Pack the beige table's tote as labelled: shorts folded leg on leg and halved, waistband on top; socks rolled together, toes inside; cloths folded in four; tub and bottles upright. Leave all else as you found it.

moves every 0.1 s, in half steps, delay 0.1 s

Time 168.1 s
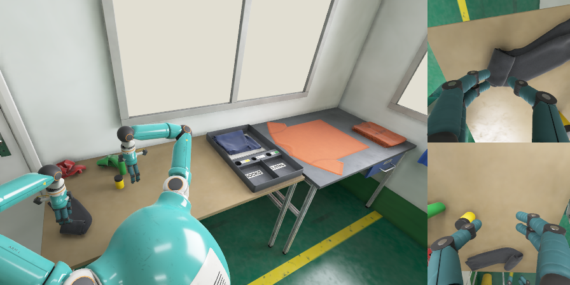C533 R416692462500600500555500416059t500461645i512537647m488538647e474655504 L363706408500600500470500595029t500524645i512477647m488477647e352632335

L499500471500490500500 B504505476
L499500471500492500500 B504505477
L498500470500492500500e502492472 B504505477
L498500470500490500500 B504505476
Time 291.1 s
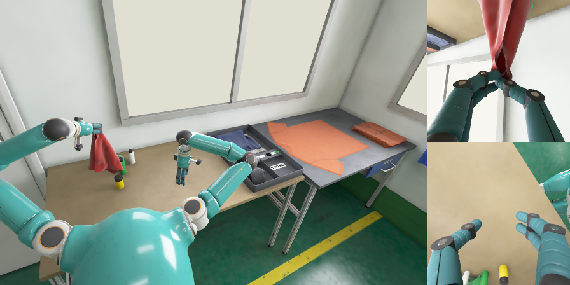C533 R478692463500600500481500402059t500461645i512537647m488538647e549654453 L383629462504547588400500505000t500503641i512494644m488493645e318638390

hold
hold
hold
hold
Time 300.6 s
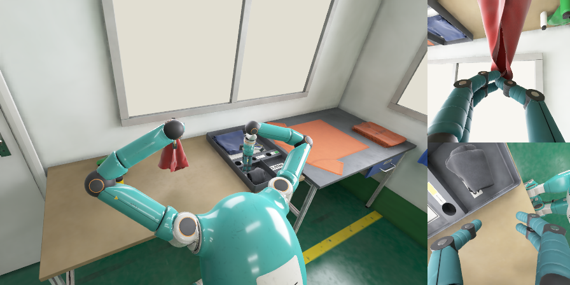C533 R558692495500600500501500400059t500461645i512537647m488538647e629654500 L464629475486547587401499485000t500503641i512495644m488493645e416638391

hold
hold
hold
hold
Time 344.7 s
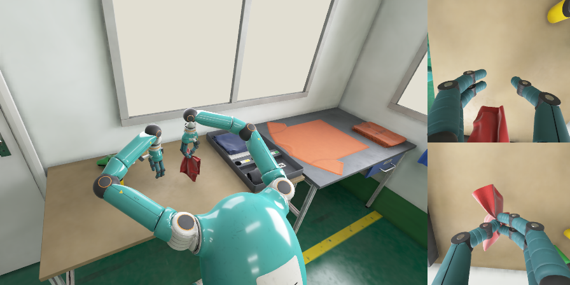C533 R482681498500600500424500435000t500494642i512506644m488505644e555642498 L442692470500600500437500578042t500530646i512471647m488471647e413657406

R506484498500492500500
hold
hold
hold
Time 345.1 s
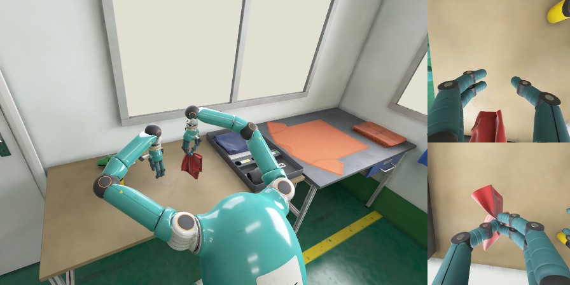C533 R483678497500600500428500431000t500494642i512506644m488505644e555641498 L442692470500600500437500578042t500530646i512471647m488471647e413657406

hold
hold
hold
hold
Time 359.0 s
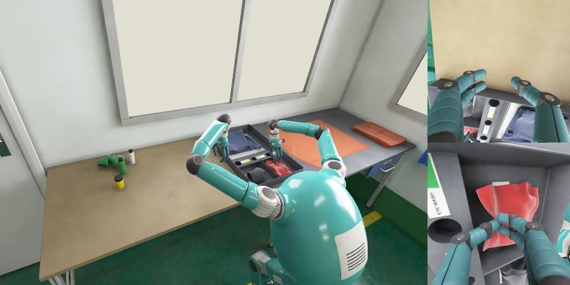C533 R619721548519593467543462418000t500494642i512505644m488505644e681669555 L523692510500600500437500577042t500530646i512471647m488471647e493657445

R497504502
hold
hold
hold
R500500500501500502500t500512495i500491496m500491496
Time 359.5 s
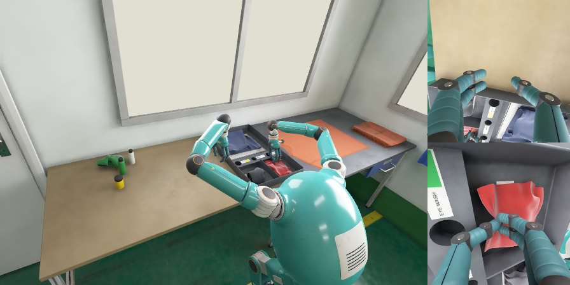C533 R618722549519593468543463418000t500494642i512505644m488505644e681669555 L523692510500600500437500577042t500530646i512471647m488471647e493657445

Rt500510496i500492497m500492497
R501500502501500502500t500506498i500496498m500495498
R500500503502500503500t500497501i500503500m500503500
Rt500492502i500508501m500507501
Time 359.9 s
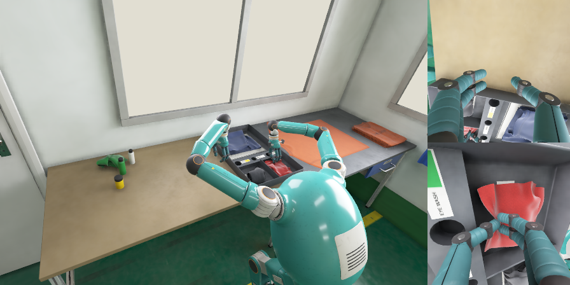C533 R618722549517593469544464418000t500494643i512506645m488506645e682669554 L523692510500600500437500577042t500530646i512471647m488471647e493657445

R500500500504500502500t500490503i500508502m500508502
R498498501505500504500t500488503i500509502m500509502
R498498504505500504500t500488502
R498498507508502504500t500487502i500505500m500505500
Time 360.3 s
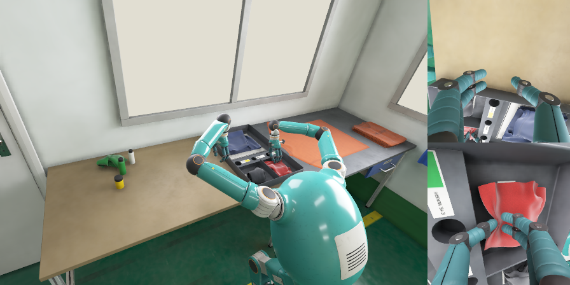C533 R618721549515595472545468417010t500487645i512514647m488514647e683669554 L523692510500600500437500577042t500530646i512471647m488471647e493657445

R496500508508502504500t500487502
R496500508508500504500t500484502i500505500m500505500
R496500508508500504500t500485502
R498496507508500504500t500485501i500504500m500504500
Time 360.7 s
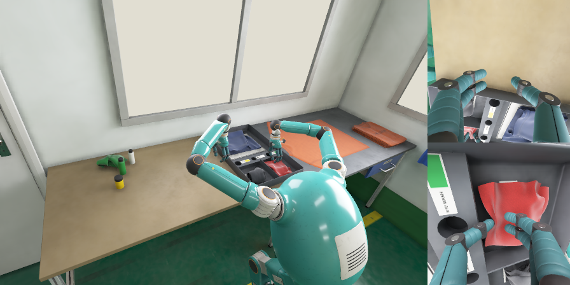C533 R618720550512597478546474415023t500479645i512519647m488519647e684668554 L523692510500600500437500577042t500530646i512471647m488471647e493657445

R498494504508500504500t500488501i500503500m500503500
R498492504508500504500
R498490504506500505500
R498482504506502505500t500496501
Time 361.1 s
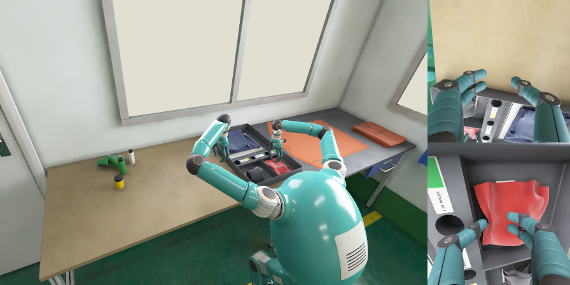C533 R617719550509598483547481414035t500470646i512523647m488523647e686667553 L523692510500600500437500577042t500530646i512471647m488471647e493657445

R498474501505502504500t500498501
R500472500504500502500t500501500e502482496
R502470499504500502500t500501499i500501500m500501500e504480495
R503460490507500502500t500506498i500498499m500498499e508480494
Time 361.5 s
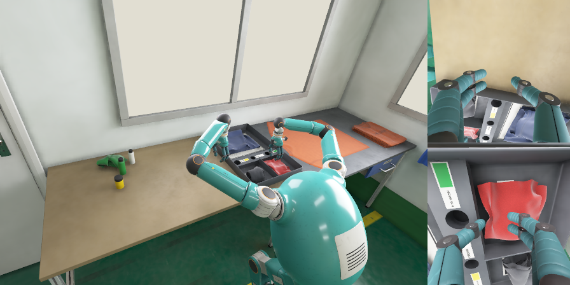C533 R617714551507599487546485413037t500468646i512523647m488523647e687663552 L523692510500600500437500577042t500530646i512471647m488471647e493657445

R506448481507500502500t500504500i500504500m500504500e510478493
R508444477508500504500t500503500e513474491
R508444477508500504500t500499500i500506500m500506500e510474490
R509444479508500504500e510474490
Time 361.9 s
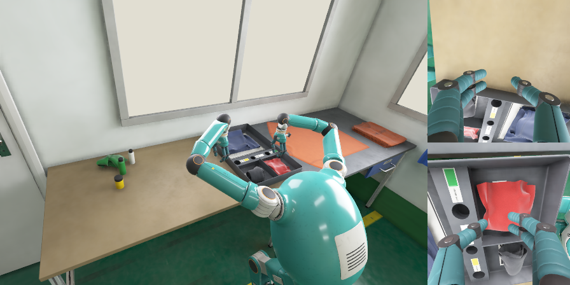C533 R619701546503600494547493412037t500472646i512526647m488526646e690658550 L523692510500600500437500577042t500530646i512471647m488471647e493657445

R509444479506500505500t500497500i500504500m500504500e507474490
R508444477506500505500
R507450480507500502500
R503468488t500499500
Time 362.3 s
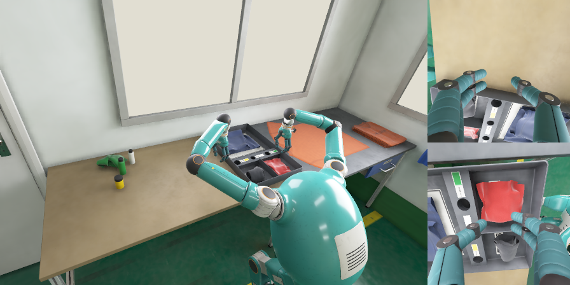C533 R620689542500600500547500411043t500470645i512530647m488530646e691652548 L523692510500600500437500577042t500530646i512471647m488471647e493657445

hold
R500500500
hold
hold
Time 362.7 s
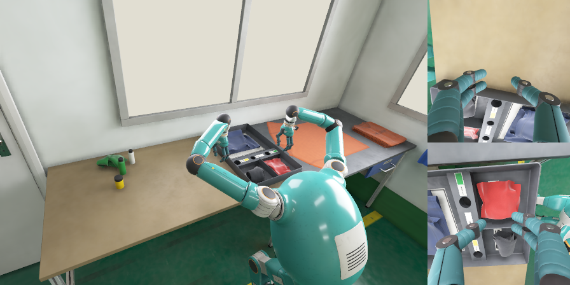C533 R620687541500600500547500412043t500469645i512530647m488530646e691652548 L523692510500600500437500577042t500530646i512471647m488471647e493657445

B500501500
B500503499
B500505499
B500507499
B500508499
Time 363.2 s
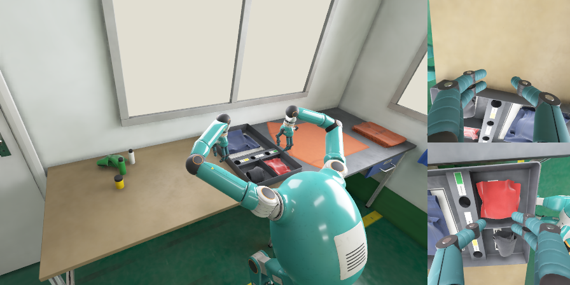C533 R619687540500600500546500411044t500469645i512530647m488530646e689652547 L522692509500600500437500577042t500530646i512471647m488471647e492657445

B500510498
B500512497
B500514497
B500515497
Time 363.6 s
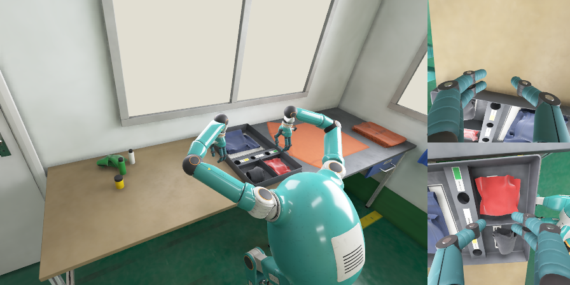C533 R616687538500600500546500411044t500469645i512530647m488530646e686652544 L518692508500600500437500578042t500530646i512471647m488471647e487657443

B500517497
B500519496
B500521496
B501522496
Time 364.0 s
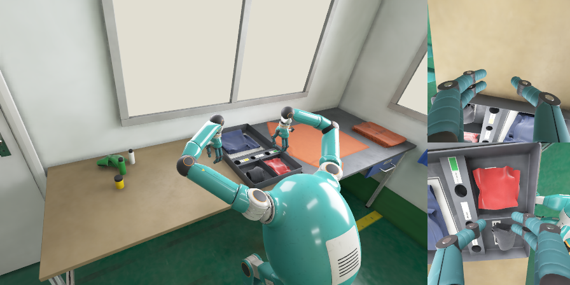C533 R610687534500600500545500411044t500469645i512530647m488530646e680652539 L512692505500600500438500579042t500530646i512471647m488471647e480657441

B501523495
B500525495
B500527495
B500528495
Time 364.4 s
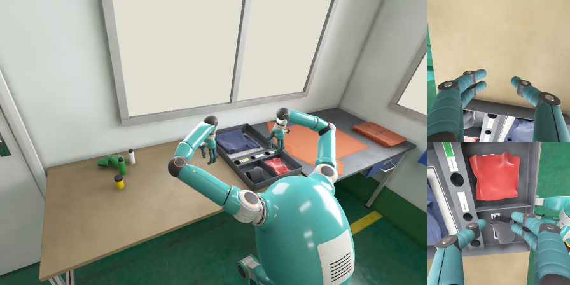C533 R602687530500600499544499410044t500469645i512530647m488530646e672652533 L504692502500600500439500579042t500530646i512471647m488471647e471657438

B500529494
B500530494
B500532493
B501533493
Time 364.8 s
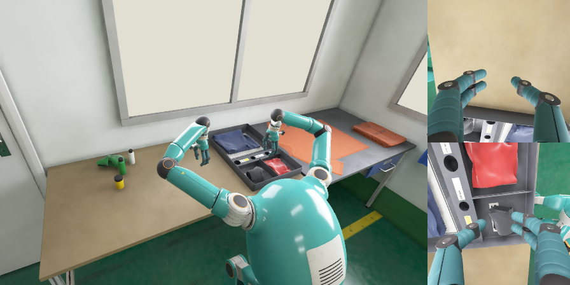C533 R593687524500600500542500409044t500469645i512530647m488530646e662652526 L494692498500600500441500581042t500530646i512471647m488471647e459657435

B501534493
B500535494
B500536493
B500537493
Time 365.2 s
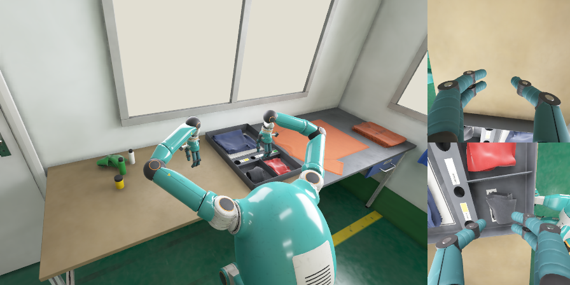C533 R580687517500600500540500408044t500469645i512530647m488530646e651652518 L480692493500600500443500582042t500530646i512471647m488471647e446657431

B501537493
B501538492
B500538492
B500539492
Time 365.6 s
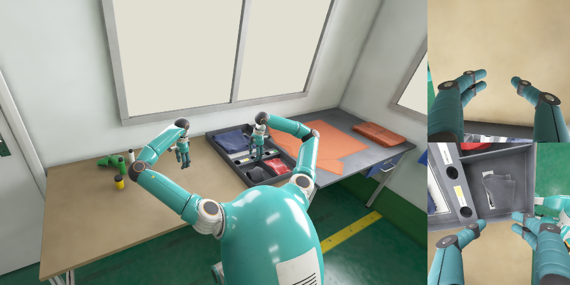C533 R567687510500600499538499407044t500469645i512530647m488530646e638652510 L467692489500600500445500583042t500530646i512471647m488471647e431657427

B500539492
B501540492
B501540493
B500540492
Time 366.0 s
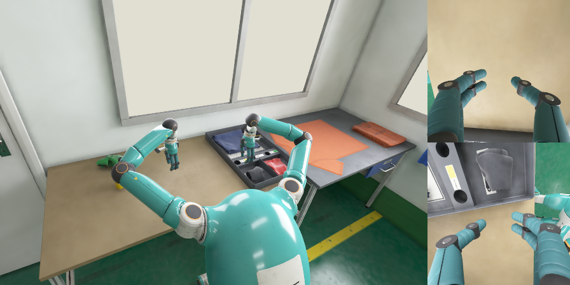C533 R555687504500600500536500407044t500469645i512530647m488530646e624652501 L455692485500600500446500584042t500530646i512471647m488471647e416657424

B500540492
B501540492
B501540492
B500539492
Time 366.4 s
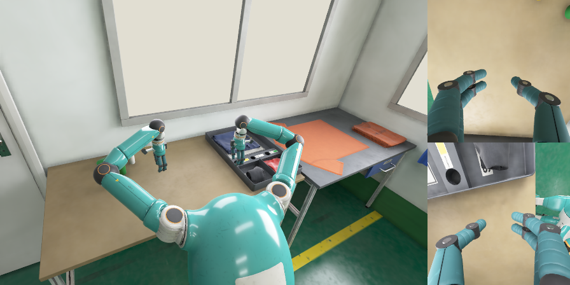C533 R541687497500600500533500406044t500469645i512530647m488530646e610652493 L441692481500600500448500586042t500530646i512471647m488471647e400657421

B500539492
B500539493
B501538493
B501538492
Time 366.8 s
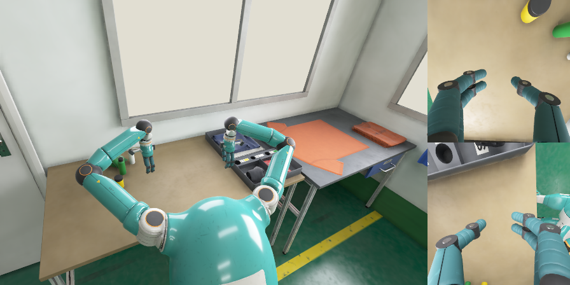C533 R528687491500600500531500405044t500469645i512530647m488530646e597652485 L427692477500600500451500587042t500530646i512471647m488471647e385657418

B500537492
B500536493
B500536493
B500535493
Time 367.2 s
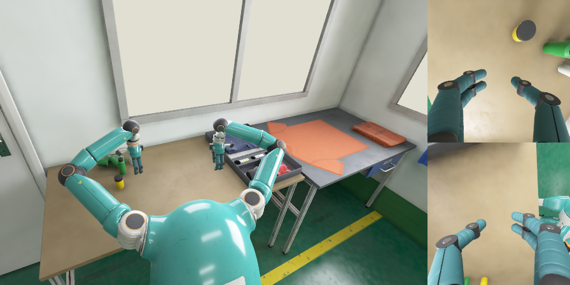C533 R515687486500600500529500404044t500469645i512530647m488530646e584652478 L414692474500600500453500588042t500530646i512471647m488471647e370657416

B501534493
B501532494
B500531494
B500530494
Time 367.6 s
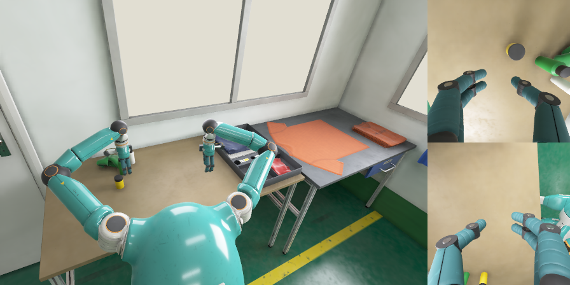C533 R503687481500600500527500404044t500469645i512530647m488530646e572652472 L401692472500600500454500589042t500530646i512471647m488471647e357657414

B500529494
B500528495
B500527495
B501525495
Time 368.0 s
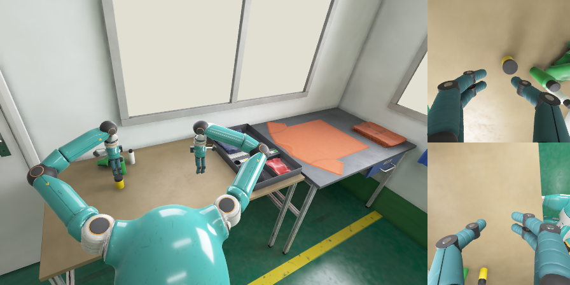C533 R491687477500600500525500403044t500469645i512530647m488530646e562652467 L390692469500600500456500590042t500530646i512471647m488471647e346657413

B501523495
B500522496
B500520496
B500519496
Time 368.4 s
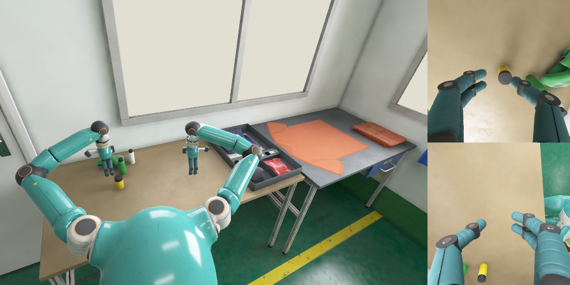C533 R484687474500600500524500403044t500469645i512530647m488530646e554652464 L382692468500600500457500590042t500530646i512471647m488471647e337657412

B500517496
B500515497
B500513498
B500512498
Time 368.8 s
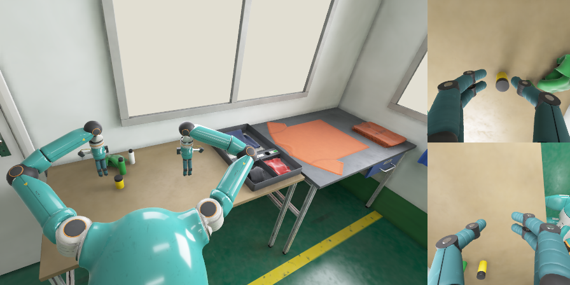C533 R479687473500600500523500403044t500469645i512530647m488530646e548652461 L377692467500600500458500591042t500530646i512471647m488471647e331657412

B500510498
B500508498
B500506499
B500504499
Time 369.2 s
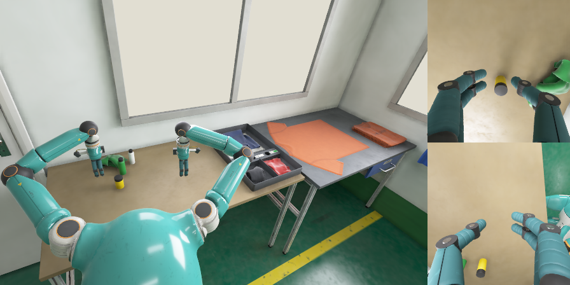C533 R475687471500600500522500402044t500469645i512530647m488530646e545652460 L373692466500600500459500591042t500530646i512471647m488471647e328657412

B500502499
hold
hold
L496500505502494499500
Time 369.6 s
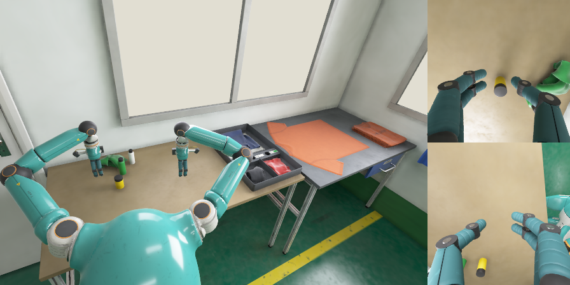C533 R475687471500600500522500402044t500469645i512530647m488530646e545652460 L373692466500600500459500591042t500530646i512471647m488471647e327657412

L490502510504486499500
L485504513504478499500
L483504517506474498500
L481504521507470500500
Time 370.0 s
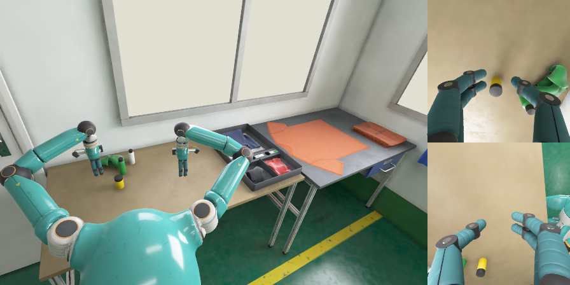C533 R475687471500600500522500402044t500469645i512530647m488530646e545652460 L370693470501600504446497584042t500530646i512471647m488471647e326657411

L480502520507470500500
L480502520509470499500
L483504520509470499500
L483504520506470498500
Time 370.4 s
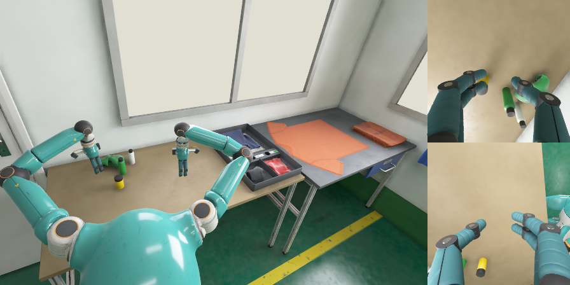C533 R475687471500600500522500402044t500469645i512530647m488530646e545652460 L366693474500600509429494571042t500530646i512471647m488471647e326658410

L481504521506472498500
L481504521507472500500
L480504520507470500500
L481502519509470499500
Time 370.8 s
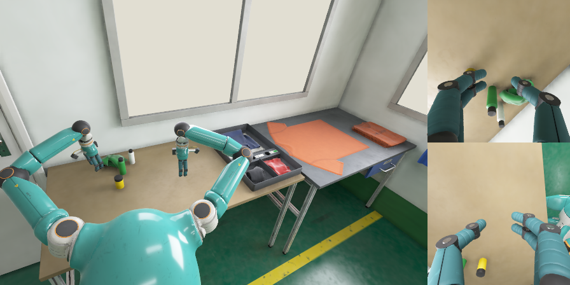C533 R475687471500600500522500402044t500469645i512530647m488530646e545652460 L362694479499599514415492553042t500530646i512471647m488471647e325658410

L483502520509470499500
L483504520506470498500
L481504521506470498500
L481504521507470500500
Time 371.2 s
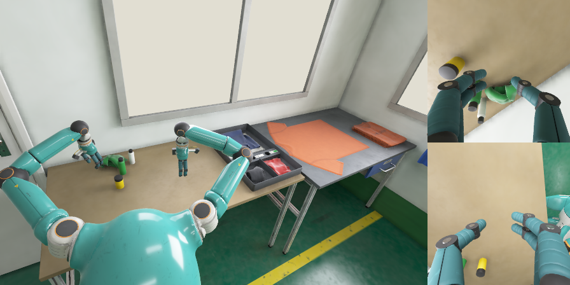C533 R475687471500600500522500402044t500469645i512530647m488530646e545652460 L357695484496598519404491528042t500530646i512471647m488471647e325659410

L481504519507472500500
L483504520509472499500e500494497
L483504520509472499500e502492499
L488502514504478499500e502500503
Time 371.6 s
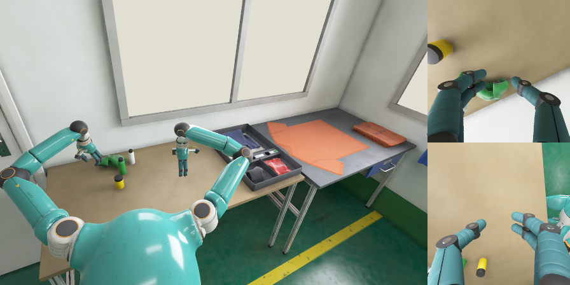C533 R475687471500600500522500402044t500469645i512530647m488530646e545652460 L354696488493597523401491509042t500530646i512471647m488471647e326658410

L493500508503486500500
L495500504
hold
L500500500
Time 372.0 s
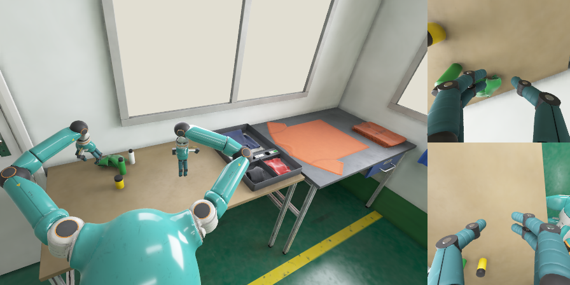C533 R475687471500600500522500402044t500469645i512530647m488530646e545652460 L352696490491597524400491500042t500530646i512471647m488471647e326659410

hold
L501502502502500499500
L502510503504498499500
L504522505510494500500t500498499i500502499m500501499
L507534510517490500500t500495499i500504499m500504499
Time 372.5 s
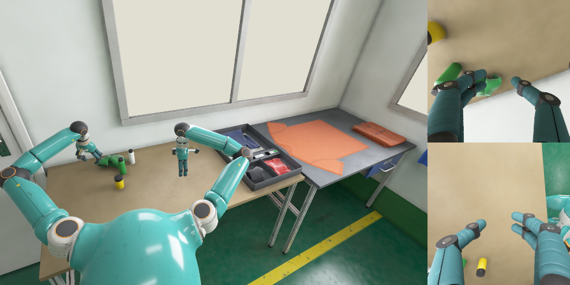C533 R475687471500600500522500402044t500469645i512530647m488530646e545652460 L353699490491596528400491497042t500530646i512471647m488471647e325660409

L508542514522488499500t500496500m500504500
L507546517523488498500t500496499i500503499m500503499
L507546520523488498500t500490498i500508499m500507499
L505544521522490499500t500498500i500501500m500501500
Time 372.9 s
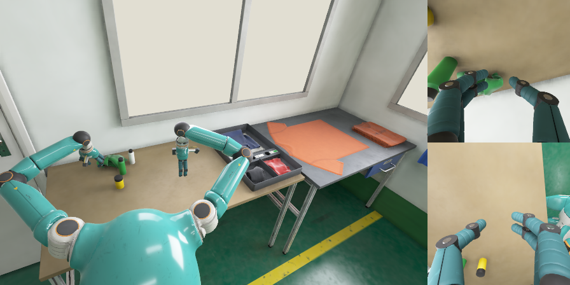C533 R475687471500600500522500402044t500469645i512530647m488530646e545652460 L354708495488590543401494486032t500524645i512476646m488475646e322664407

L505544524520492497500t500494499i500504500m500505500
L503542525519494496500t500502501i500500501m500501501
L503540525516494495500t500498500i500502500m500502500
L503530520513494498500t500494499i500505499m500504499
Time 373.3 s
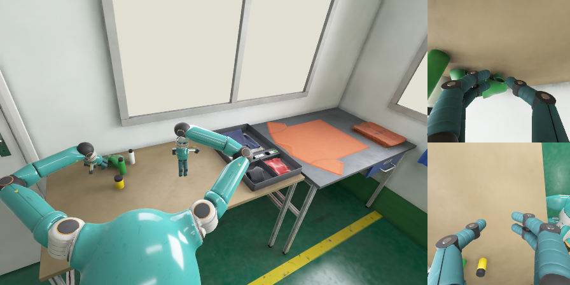C533 R475687471500600500522500402044t500469645i512530647m488530646e545652460 L355717500488583554402499480026t500521645i512478646m488478646e321669407

L502518513509496499500t500499500i500501500m500501500
Lt500502501
L500502503i500498501m500499501
Lt500503501
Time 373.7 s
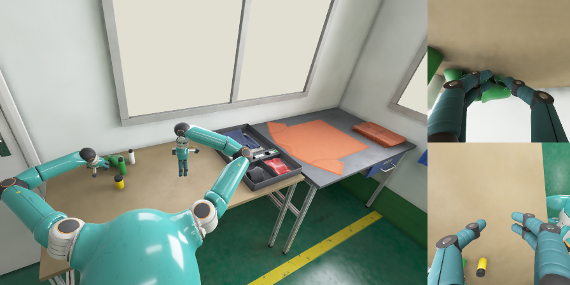C533 R475687471500600500522500402044t500469645i512530647m488530646e545652460 L356719502488581557402500478023t500520645i512480646m488480646e321671407

L500500500
hold
L501502502500498497500
L501506504
L501510509498496494500
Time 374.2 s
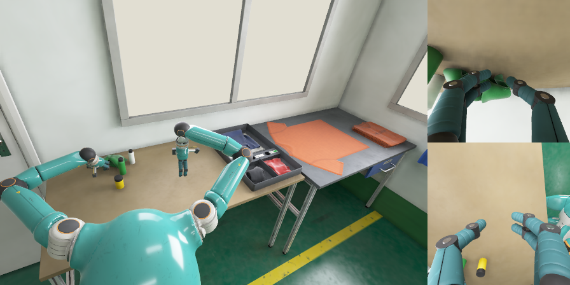C533 R475687471500600500522500402044t500469645i512530647m488530646e545652460 L356720503488581557403501478025t500522645i512479647m488479647e321672407

L503512510497492492500t500499500i500501500e507498512
L502512513497492492500
L501510514496492491500
L499510513496490491500m500501500
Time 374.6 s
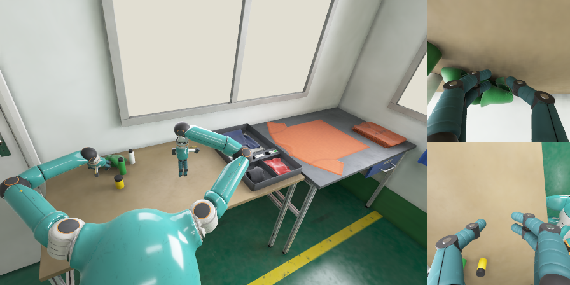C533 R475687471500600500522500402044t500469645i512530647m488530646e545652460 L356722505490583555404506473024t500521645i512480646m488479647e323672410

L498508514497492490500
L496506515498494494500
L495506516499498498500
L495504516
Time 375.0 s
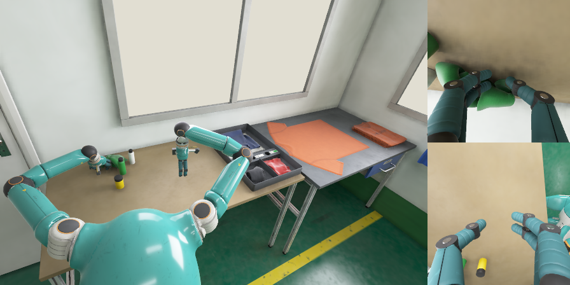C533 R475687471500600500522500402044t500469645i512530647m488530646e545652460 L356724508492585552406511467024t500521645i512480646m488480646e324673413

L495504516
L496502515
L493502515
L494502512
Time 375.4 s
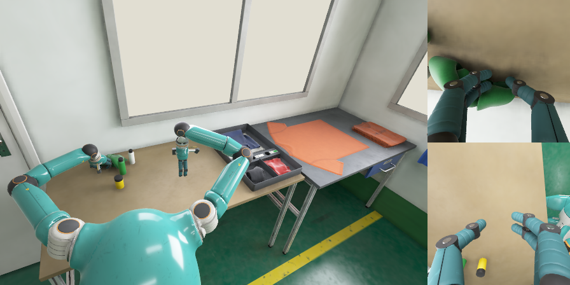C533 R475687471500600500522500402044t500469645i512530647m488530646e545652460 L355725512492585552406511468023t500521645i512480646m488480646e326674415

L496502508
hold
hold
hold
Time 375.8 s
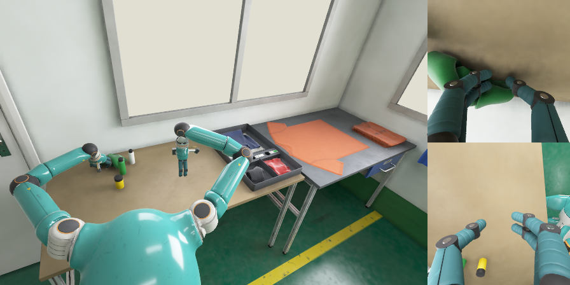C533 R475687471500600500522500402044t500469645i512530647m488530646e545652460 L354725513492585552406511468023t500520645i512481646m488480646e326674415

Li500499501
Lt500498500i500502500m500502500
Lt500496499m500503499
L498504501499498498500t500491497i500506498m500507498
Lt500484494i500512496m500512496
L501504502t500480491i500517494m500516494
Lt500485493i500514495
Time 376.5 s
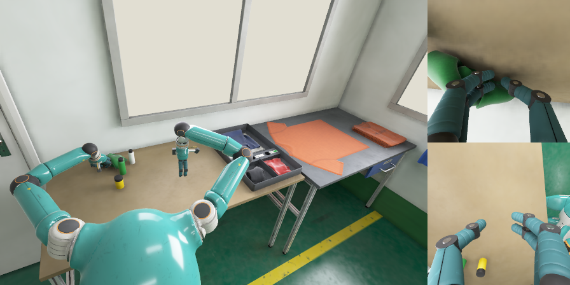C533 R475687471500600500522500402044t500469645i512530647m488530646e545652460 L354725513492585552406512467000t500503639i512493642m488493642e326675416

Lt500493498i500508498m500507498
Lt500514507i500491505m500491505
Lt500511506i500492504m500492504
Lt500511506i500492505m500494504
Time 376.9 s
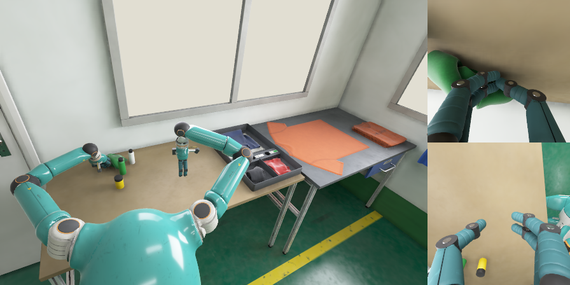C533 R475687471500600500522500402044t500469645i512530647m488530646e545652460 L354725513492585552406512467002t500510643i512492644m488489645e326675416

L501502502t500503502i500496502m500498501
Lt500494498i500501500m500505499
Lt500485493i500508497m500511495
Lt500483492i500510496m500513495
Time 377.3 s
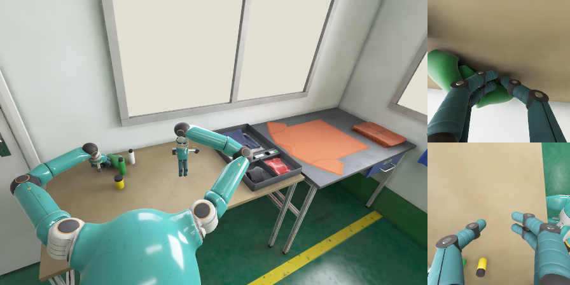C533 R475687471500600500522500402044t500469645i512530647m488530646e545652460 L354725514492585552406512467000t500508643i512492644m488491645e326675416

Lt500489495i500509497
L500502500t500495499i500505499m500505499
Lt500494498i500506498m500506498
L501502502t500488493i500511495m500511495
Lt500486492i500512495m500513494
Lt500486492i500512495
